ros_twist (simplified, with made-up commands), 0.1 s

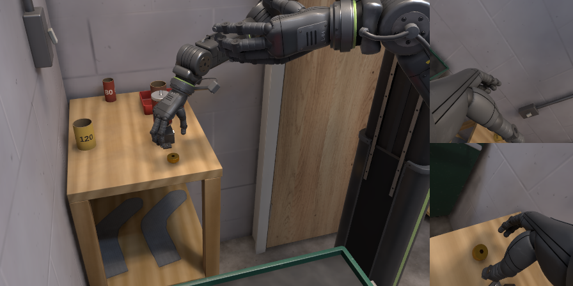R 439 -289 934, -1 0 -100, 97 23 -1, 63, tips 13 1 105, 20 77 105, 6 77 105, -8 34 56, -18 33 50. L 478 57 1325, 17 -98 2, -95 -16 28, 81, tips 13 10 103, 18 -89 104, 3 -89 105, -11 -90 102, -24 -88 86. Base. Camera 811 509 1474, -45 -71 -54, -85 53 0

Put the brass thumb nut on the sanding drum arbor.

right_twist: {linear: {x: 0.000, y: 0.000, z: 0.000}, angular: {x: 0.00, y: 0.00, z: 0.00}}
right_gripper: {position: 0.064}
right_thumb: {thumb_x: 0.000, thumb_y: 0.000, thumb_z: 0.000}
right_index: {index_x: 0.000, index_y: 0.000, index_z: 0.000}
right_middle: {middle_x: 0.000, middle_y: 0.000, middle_z: 0.000}
right_ring: {ring_x: 0.000, ring_y: 0.000, ring_z: 0.000}
right_little: {little_x: 0.000, little_y: 0.000, little_z: 0.000}
left_twist: {linear: {x: -0.001, y: -0.003, z: 0.000}, angular: {x: 0.00, y: 0.00, z: 0.00}}
left_gripper: {position: 0.081}
left_thumb: {thumb_x: 0.000, thumb_y: 0.000, thumb_z: 0.000}
left_index: {index_x: 0.000, index_y: 0.000, index_z: 0.000}
left_middle: {middle_x: 0.000, middle_y: 0.000, middle_z: 0.000}
left_ring: {ring_x: 0.000, ring_y: 0.000, ring_z: 0.000}
left_little: {little_x: 0.000, little_y: 0.000, little_z: 0.000}
cmd_vel: {linear: {x: 0.000, y: 0.000}, angular: {z: 0.00}}
